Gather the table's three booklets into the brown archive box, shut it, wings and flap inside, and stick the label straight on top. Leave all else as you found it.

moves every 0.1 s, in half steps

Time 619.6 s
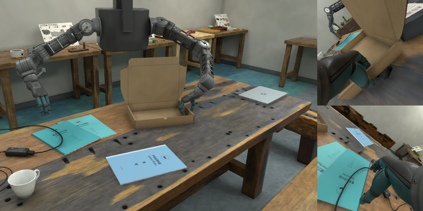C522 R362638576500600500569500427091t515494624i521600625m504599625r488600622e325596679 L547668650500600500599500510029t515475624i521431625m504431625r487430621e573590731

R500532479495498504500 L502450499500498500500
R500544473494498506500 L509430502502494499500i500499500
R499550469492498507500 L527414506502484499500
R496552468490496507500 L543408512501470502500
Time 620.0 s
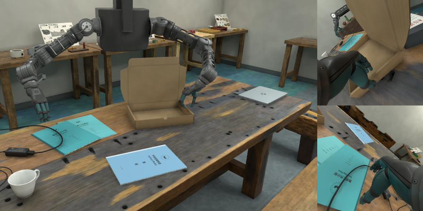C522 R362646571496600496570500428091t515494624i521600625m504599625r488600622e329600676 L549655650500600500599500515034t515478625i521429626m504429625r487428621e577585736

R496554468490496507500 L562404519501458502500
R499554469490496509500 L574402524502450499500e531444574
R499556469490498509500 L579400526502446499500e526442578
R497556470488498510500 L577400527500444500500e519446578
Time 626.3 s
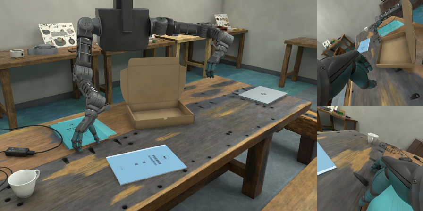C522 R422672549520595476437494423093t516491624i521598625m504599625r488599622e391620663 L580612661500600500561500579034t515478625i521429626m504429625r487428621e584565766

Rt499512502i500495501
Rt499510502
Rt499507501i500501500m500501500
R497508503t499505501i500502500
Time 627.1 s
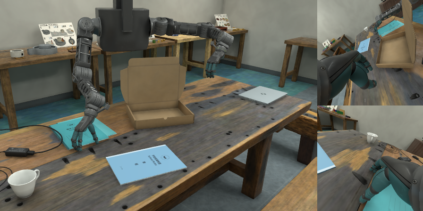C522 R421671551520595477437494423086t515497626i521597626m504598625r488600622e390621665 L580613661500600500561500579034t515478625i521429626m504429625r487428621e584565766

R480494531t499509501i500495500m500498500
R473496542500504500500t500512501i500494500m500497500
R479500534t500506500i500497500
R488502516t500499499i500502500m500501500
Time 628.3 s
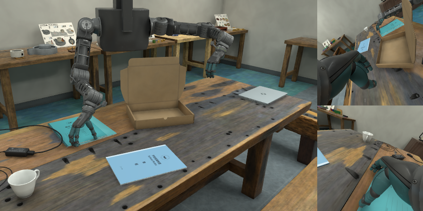C522 R416670558520595476435494424095t515489623i521599625m504599625r488600622e384626671 L580612661500600500561500579034t515478625i521429626m504429625r487428621e584565766

R480498531t500505501
R468502552500504500500t500505501
R461502564500504500500t499504501
R460502569500506500500t499502501
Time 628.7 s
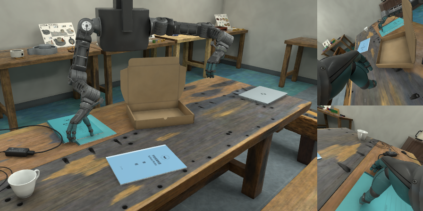C522 R410670568519595475433494426090t515495624i521599625m504599625r488600622e378631680 L580613661500600500561500579034t515478625i521429626m504429625r487428621e584565766

R463500565500506500500t499500500
R467500558
R468500554502504499500e463508545
R471502550502504499500
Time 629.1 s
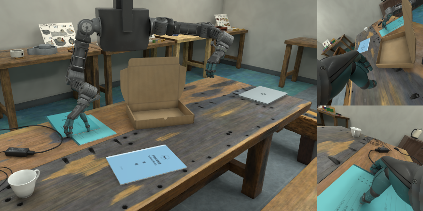C522 R403670580519595475430495429090t515495624i521599625m504599625r488600622e370634691 L580612661500600500561500579034t515478625i521429626m504429625r487428621e584565766

R475502543500504500500
R483502532
R489500520
hold
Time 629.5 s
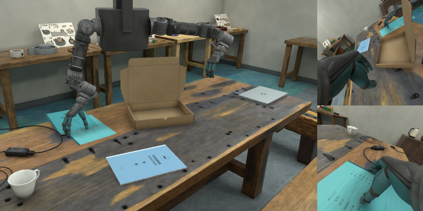C522 R400670586518595474429494430090t515494624i521599625m504599625r488600622e366635698 L580613661500600500561500579034t515478625i521429626m504429625r487428621e584565766

hold
hold
R503494497
R504484493
R502470493499496498500
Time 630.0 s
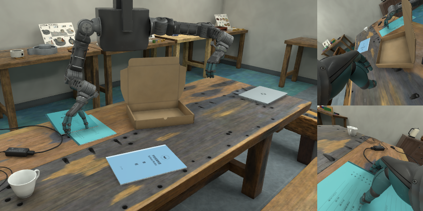C522 R400669586518595474429494429090t515494624i521599625m504599625r488600622e367635697 L580613661500600500561500579034t515478625i521429626m504429625r487428621e584565766

R494460500498488494500
R472466525492472486500
R453478552486458481500t500507500i500494500m500494500r500494500
R442488576478452482500t500513500i500488500m500488500r500488500e372456610
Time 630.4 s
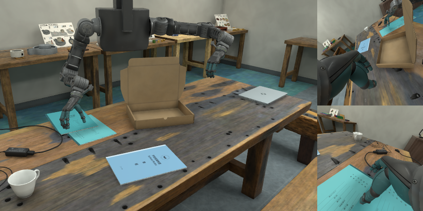C522 R396662590530592474443495418087t515496624i521597626m504598625r488598622e355632705 L580612661500600500561500579034t515478625i521429626m504429625r487428621e584565766

R443490582468452485500t500512500i500489500m500488500r500488500e373436620
R446492585461456489500t500511500i500489500m500488500r500488500
R447494587456460492500t500512500i500488500m500488500r500488500
R446496592449466497500t500511500i500488500m500488500r500488500
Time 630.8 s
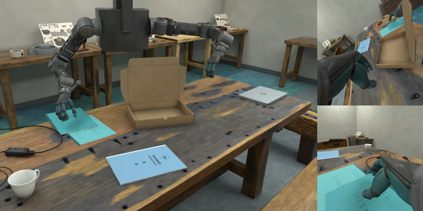C522 R385660607546581464470476408055t515512624i521581626m504581625r488582622e333618730 L580612661500600500561500579034t515478625i521429626m504429625r487428621e584565766

R445496594446472500500t500510500i500488500m500488500r500488500
R444496598442476501500t500508500i500495500m500495500r500495500
R443496603439478504500t500502500i500496500m500496500r500496500
R439498608437482506500t500503500
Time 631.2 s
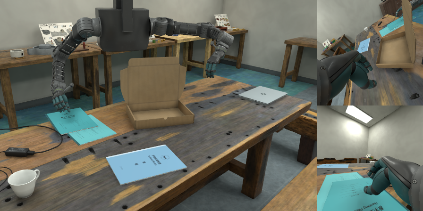C522 R374657626554562443487440421034t515522625i521571626m504571625r488571622e333608752 L580612661500600500561500579034t515478625i521429626m504429625r487428621e584565766

R438500613435486507500t501505499i500495499m500497499
R439508615435490507500t500502500i500499500m500499500
R441518610435492507500
R449538595435496507500
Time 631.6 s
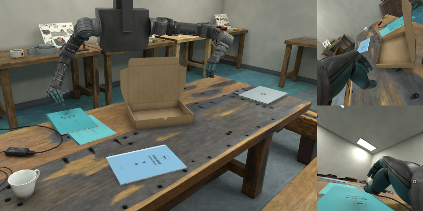C522 R361657648556535425496410456030t515524624i521569625m504569625r488570622e342609763 L580613661500600500561500579034t515478625i521429626m504429625r487428621e584565766

R464558574439502506500
R484574544449506505500
R500578521459506504500
R509564503471506502500
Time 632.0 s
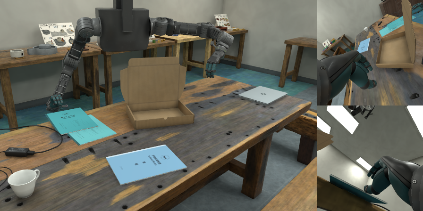C522 R356669659552507415500400492030t515524624i521569626m504569625r488570622e351623751 L580613661500600500561500579034t515478625i521429626m504429625r487428621e584565766

R511544495484504501500
R509524495494502500500
hold
hold
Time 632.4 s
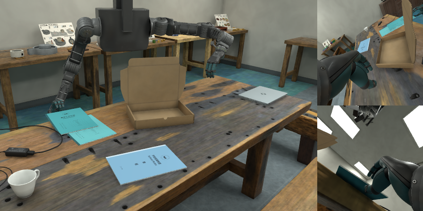C522 R357674658550500413500400500030t515524624i521569626m504569625r488570622e354628743 L580612661500600500561500579034t515478625i521429626m504429625r487428621e584565766

hold
R506502492
R511502482
R519500467
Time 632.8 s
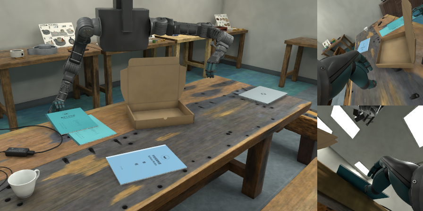C522 R358675657550500414500400500030t515524624i521569626m504569625r488570622e354629742 L580613661500600500561500579034t515478625i521429626m504429625r487428621e584565766

R525500457t500505500i500494500m500495500r500495500
R526500455
R523500460t500505500i500494500m500495500r500495500
R517500472t500505500i500496500m500495500r500495500
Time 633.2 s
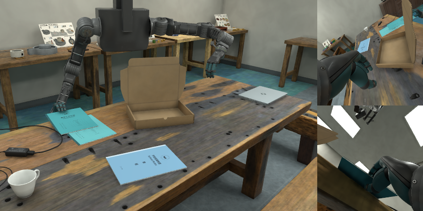C522 R363674648550500414500400500020t515529625i521563626m504564625r488565622e356631738 L580612661500600500561500579034t515478625i521429626m504429625r487428621e584565766

R510500484t500503499i500497499m500499499
R504500493t501514496i500491497m500496498
Rt500504499i500497499m500498500
Rt501509498i500495499m500496500
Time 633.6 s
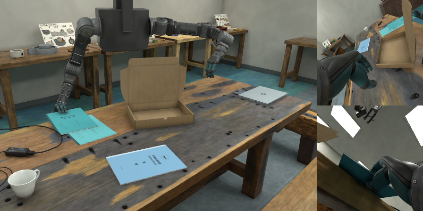C522 R364674646550500414500400500005t516538622i521556624m504560624r488561622e356631737 L580613661500600500561500579034t515478625i521429626m504429625r487428621e584565766

Rt502516493i499491496m500495498r500494500
Rt504531483i499482491m500490495
Rt504532481i499480490m501491495
Rt504530482i499479490m501491496r501493497
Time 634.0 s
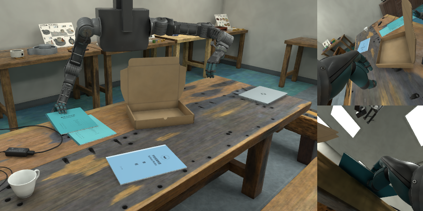C522 R364674646550500414500400500000t516543621i521555623m504556623r487557622e356631737 L580613661500600500561500579034t515478625i521429626m504429625r487428621e584565766

Rr501492497
Rt504530482i499478489r501493497
Rt504531482i498479490
hold
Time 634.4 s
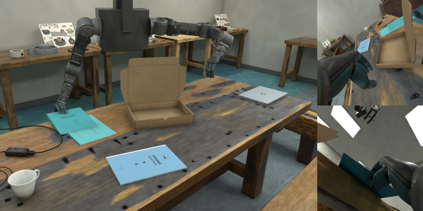C522 R364674646550500414500400500000t516542621i520555624m505555623r488555622e356631737 L580613661500600500561500579034t515478625i521429626m504429625r487428621e584565766

R504492505
R507482510500500500500
R512464517
R515446521e483468560
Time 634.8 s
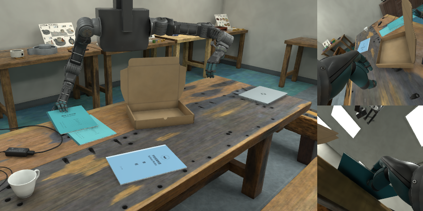C522 R366671647550500414500400500000t516542621i521554624m505555623r488555621e356630742 L580612661500600500561500579034t515478625i521429626m504429625r487428621e584565766

R515426521e477458568
R514414512i498478489m500492497r500496498
R523414493499494502500
R536418473499486504500
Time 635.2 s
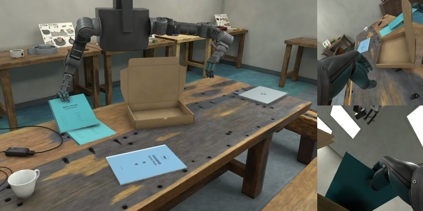C522 R369655650551501414501400500000t517543621i522555625m505555624r488554621e352621755 L580613661500600500561500579034t515478625i521429626m504429625r487428621e584565766

R557422445500474506500i498477487
R574428427498466509500
R588432417497462511500
R597436419498460513500
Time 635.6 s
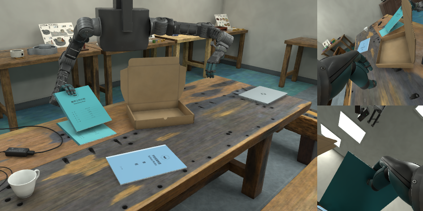C522 R384640637568505427508400501000t517543621i520556625m505555624r487554621e343620747 L580613661500600500561500579034t515478625i521429626m504429625r487428621e584565766

R603438425496458516500t503529483i499476487m500492495
R609440431496458516500
R612444437495456518500
R617450444495454518500
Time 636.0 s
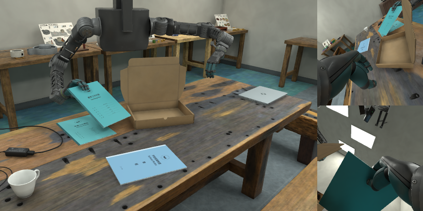C522 R407628624586513451519402507000t517543621i521556625m504555623r487554621e334620723 L580613661500600500561500579034t515478625i521429626m504429625r487428621e584565766

R615454453496452516500
R609456461498452515500
R598460472498450515500
R587464482498450515500
